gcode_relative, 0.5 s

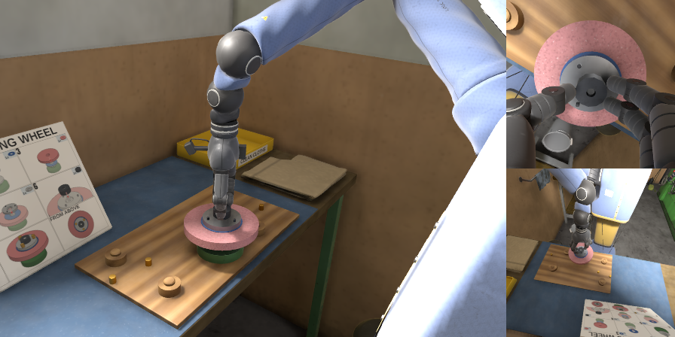R 632 -118 142, 0 -2 -100, 64 -77 2, 37, tips 0 -31 177, 15 30 178, -15 28 178. Base. Camera 55 511 632, 56 -71 -42, -76 -64 7

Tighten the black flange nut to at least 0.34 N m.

G91 G1 X0.3 Y-0.3 Z-2.6 A0.0 B-0.2 C-4.3 S21.1
M100 (thumb) 0.0 3.4 -2.1
M100 (index) 0.0 -3.7 -1.0
M100 (middle) 0.0 -3.8 -1.3
